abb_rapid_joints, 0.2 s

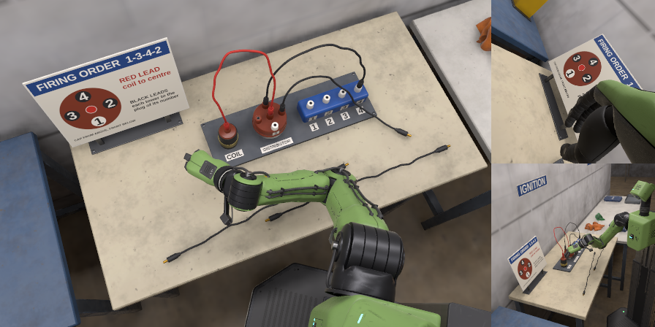R joints 1 35 135 -92 21, 459 -340 183, 17 -38 -91, 95 -19 25, 24, tips 15 27 124, 24 66 125, 7 66 126, -10 41 66. Torso joints 820. Base. Camera 262 -34 1242, 8 -31 -95, -97 -24 0
MoveAbsJ [1.4,35.1,135.4,-91.7,21.0], vmax, fine, tool0;
g_MoveTo 23.6;
Set_thumb [14.8,27.2,124.1];
Set_index [23.7,65.7,125.5];
Set_middle [6.8,66.1,125.6];
Set_ring [-9.8,40.7,65.7];
Set_torso [819.5];
Set_base [0.0,0.0,0.0];

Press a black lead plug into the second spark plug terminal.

MoveAbsJ [1.3,35.2,135.4,-91.5,21.1], vmax, fine, tool0;
Set_thumb [14.8,26.9,124.8];
Set_middle [7.4,66.8,125.5];
Set_ring [-9.8,40.7,65.8];
Set_base [-0.9,0.0,-2.2];
